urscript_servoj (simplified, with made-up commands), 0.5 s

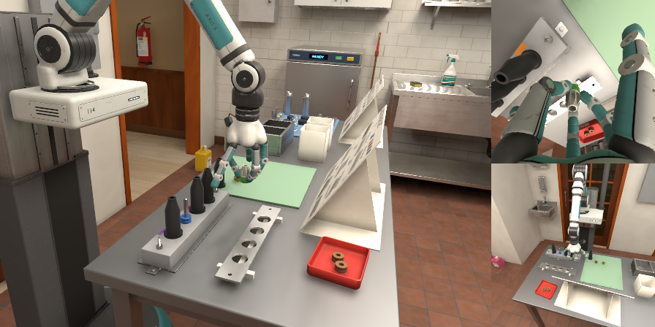R joints -5 34 110 1 35 10, 558 44 975, 0 1 -100, 100 -10 0, 20, tips 0 -17 147, 101 -33 138, 11 15 147, -12 16 147, -102 -33 138. Torso joints 798. Base. Camera 837 -796 1348, -29 89 -36, 94 33 4
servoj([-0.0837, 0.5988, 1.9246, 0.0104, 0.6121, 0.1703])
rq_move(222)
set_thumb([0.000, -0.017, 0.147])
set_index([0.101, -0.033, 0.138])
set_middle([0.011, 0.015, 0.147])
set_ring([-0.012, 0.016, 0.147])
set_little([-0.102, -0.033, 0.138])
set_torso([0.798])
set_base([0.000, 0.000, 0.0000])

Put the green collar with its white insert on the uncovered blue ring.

servoj([0.1227, 0.4016, 2.1012, -0.0010, 0.6369, -0.1018])
rq_move(246)
set_thumb([0.000, -0.012, 0.144])
set_index([0.097, -0.032, 0.141])
set_middle([0.008, 0.011, 0.145])
set_ring([-0.009, 0.013, 0.145])
set_little([-0.097, -0.032, 0.141])
set_base([0.000, 0.000, -0.0002])
